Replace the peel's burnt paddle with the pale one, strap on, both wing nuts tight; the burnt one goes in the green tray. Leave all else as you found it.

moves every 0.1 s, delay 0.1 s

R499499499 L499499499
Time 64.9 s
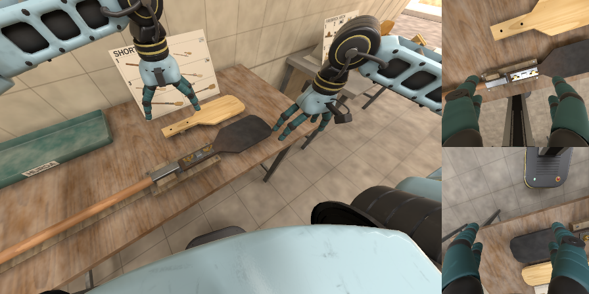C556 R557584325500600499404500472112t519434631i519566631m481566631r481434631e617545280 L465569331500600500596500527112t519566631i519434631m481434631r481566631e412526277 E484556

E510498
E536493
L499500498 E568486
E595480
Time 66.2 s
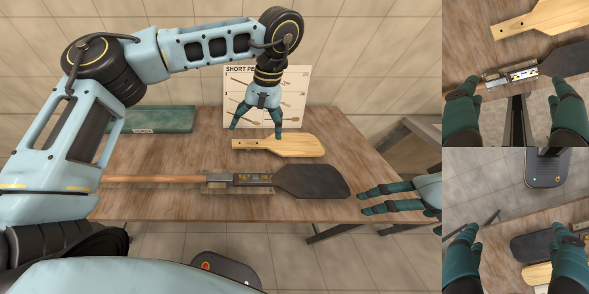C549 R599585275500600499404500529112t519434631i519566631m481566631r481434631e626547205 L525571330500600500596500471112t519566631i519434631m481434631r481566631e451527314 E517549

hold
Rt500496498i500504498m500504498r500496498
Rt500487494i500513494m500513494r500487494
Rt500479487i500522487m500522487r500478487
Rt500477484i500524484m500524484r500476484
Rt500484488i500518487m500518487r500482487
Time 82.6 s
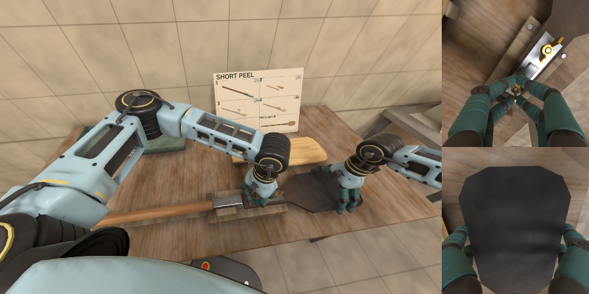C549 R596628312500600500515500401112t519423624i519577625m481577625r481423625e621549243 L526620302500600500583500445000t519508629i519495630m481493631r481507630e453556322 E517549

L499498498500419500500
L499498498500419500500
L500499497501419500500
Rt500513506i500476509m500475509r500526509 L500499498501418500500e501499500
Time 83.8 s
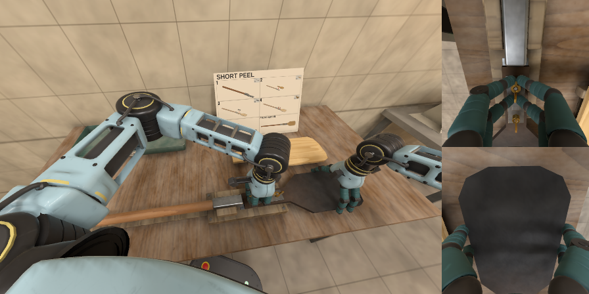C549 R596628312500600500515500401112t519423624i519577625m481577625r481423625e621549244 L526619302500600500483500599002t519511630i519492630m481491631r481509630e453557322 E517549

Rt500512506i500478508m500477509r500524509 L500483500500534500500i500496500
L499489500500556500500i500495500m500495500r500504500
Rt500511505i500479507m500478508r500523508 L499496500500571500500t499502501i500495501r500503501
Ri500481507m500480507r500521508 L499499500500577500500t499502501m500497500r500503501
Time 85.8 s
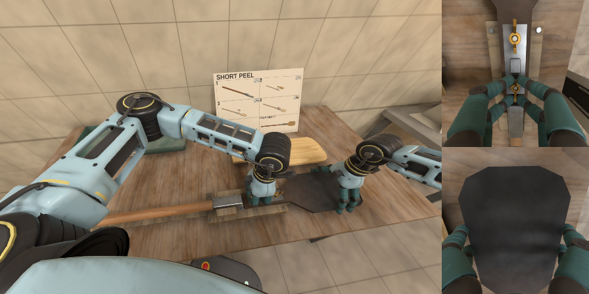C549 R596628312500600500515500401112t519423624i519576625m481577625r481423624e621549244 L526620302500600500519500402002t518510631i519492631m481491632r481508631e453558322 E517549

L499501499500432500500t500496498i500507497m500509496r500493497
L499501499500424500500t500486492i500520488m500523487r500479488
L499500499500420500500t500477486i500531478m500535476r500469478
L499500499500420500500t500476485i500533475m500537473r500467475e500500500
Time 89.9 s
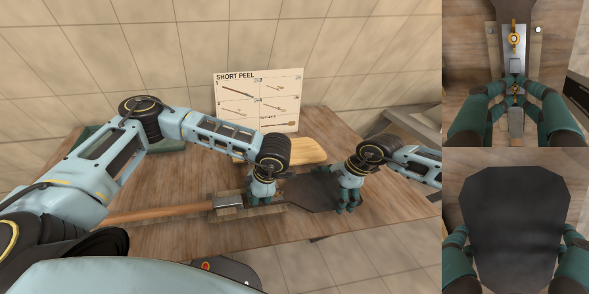C549 R596628312500600500515500401112t519423624i519576625m481577625r481423624e621549244 L527620302500600500512500401000t518506630i519492630m481493630r481507630e453560322 E517549

L499499500500463500500r500467475
L499499500500441500500i500533476e500500500
L499499500500427500500
L499499499501422500500
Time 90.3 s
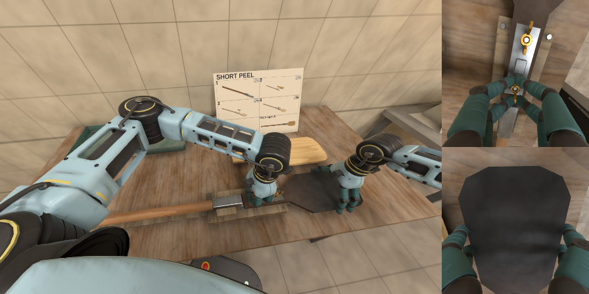C549 R596628312500600500515500401112t519423624i519576625m481577625r481423624e621548244 L527620302500600500551500414000t519506630i519493630m481493630r481507630e453560322 E517549

L499499499501420500500
L499499499500420500500
L500499499500420500500
L500499499500420500500
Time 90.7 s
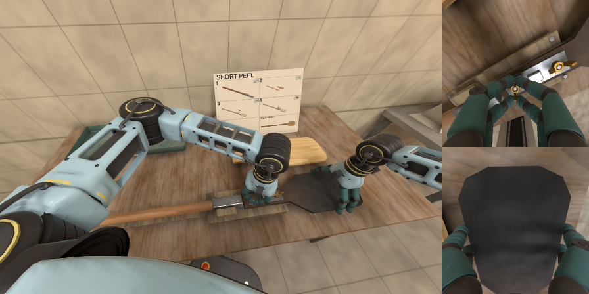C549 R596629312500600500515500401112t519423624i519577625m481577625r481423624e621549243 L526620302500600500599500485000t519506630i519492630m481493630r481507630e453561322 E517549

L500499499500419500500
L500499499501419500500
L500499499500419500500
L501499499500420500500
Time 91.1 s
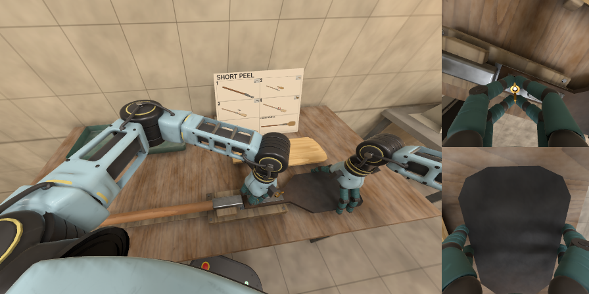C549 R596629312500600500515500401112t519423624i519576625m481577625r481423624e621549243 L526620302500600500574500568000t519506630i519492630m481493630r481507630e453563322 E517549

L501499500500420500500e500502500
L501499500500430500500t500488494i500519490m500520489r500482490
L501499500500448500500t499500500i500501500m500501500r500501500
L501494500500472500500t500502500i500498500m500498500r500502500
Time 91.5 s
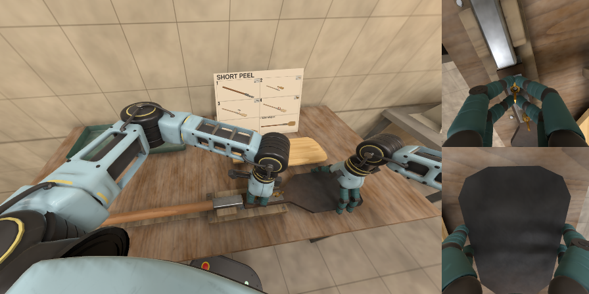C549 R596629312500600500515500401112t519423624i519576625m481577625r481423624e621549244 L526620302500600500499500600000t519506630i519492630m481493630r481507630e453564322 E517549

L501486500500496500500t500504500i500496500m500496500r500504500
L501482500500522500500t500507500i500493500m500494500r500506500
L499486499500547500500t500508500i500493500m500493500r500506500
L498493499500565500500t500505500i500496500m500495500
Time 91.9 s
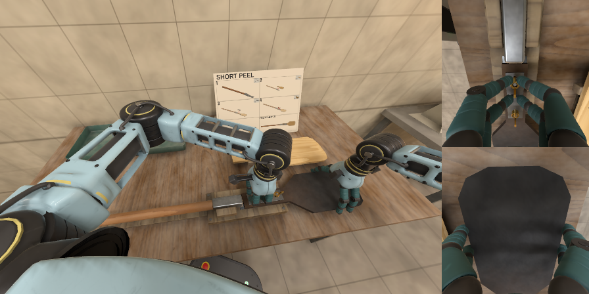C549 R596628312500600500515500401112t519423624i519576625m481577625r481423624e621549244 L527616302500600500505500600013t519514631i519485631m481486631r481513631e453561322 E517549

L498497499500575500500m500498500r500503500
L499499499500579500500
L499499499500580500500
L499499499500580499500
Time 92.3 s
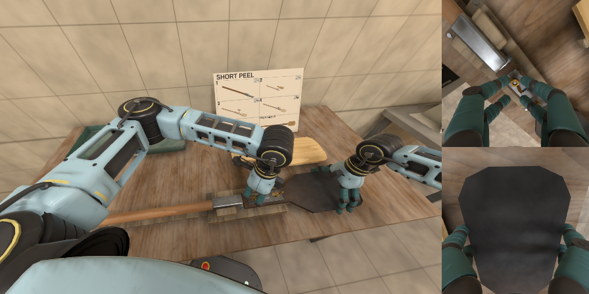C549 R596628312500600500515500401112t519423624i519576625m481577625r481423624e621549244 L526615302500600500571500571016t519516631i519484631m481484631r481516631e453560322 E517549

L499500499500580499500
L499500500500581499500
L499500500500581500500
L499500500500581500500
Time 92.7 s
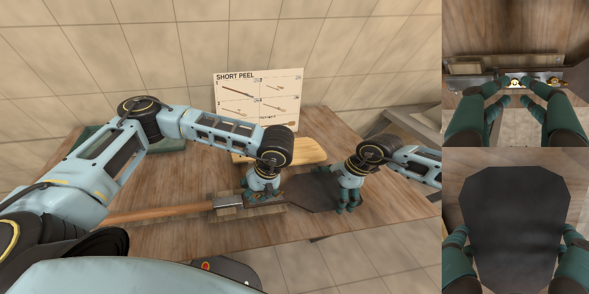C549 R596628312500600500515500401112t519423624i519576625m481577625r481423624e621549244 L527615302500600500598500478016t519516631i519484631m481484631r481516631e453559322 E517549

L499500499500580500500
L499499499500580499500
L499499499500581499500
L499504500500566499500t500496500i500504500m500504500r500496500
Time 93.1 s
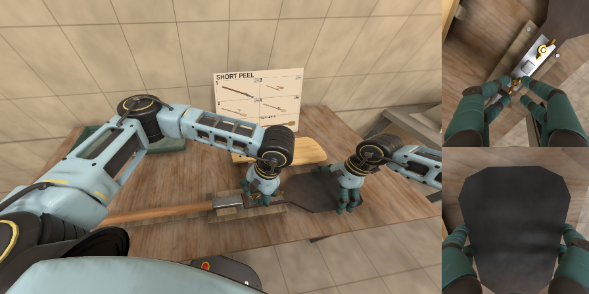C549 R596628312500600500515500401112t519423624i519576625m481577625r481423624e621549244 L527615302500600500544500410016t519516631i519484631m481484631r481516631e453559322 E517549

Rt499510505i501480508m501479508r501524509 L499513500500539500500
L499517500500515500500i500504500m500504500
Lt500496500i500504500m500504500r500496500
L498507499500486500500i500504500m500504500r500496500
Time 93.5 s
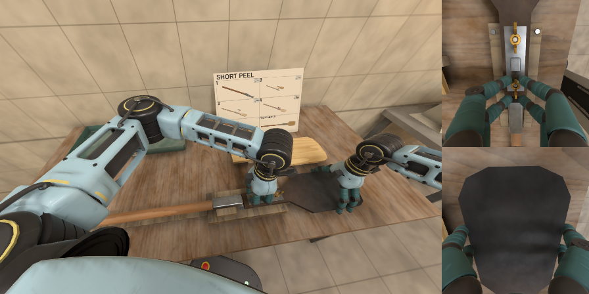C549 R596628312500600500514500401112t518422624i519576625m481577625r481423624e621549244 L527619302500600500512500401007t519511631i519488631m481489631r481512631e453560322 E517549

Ri501482507m501480508r501523509 L499502499500462499500t500496500i500504500m500504500r500496500
L499500499500440499500t500496500i500504500m500504500r500496500
L499500500500427500500t500501500i500504500m500499500r500496500
L499500500500422500500i500499500r500496500
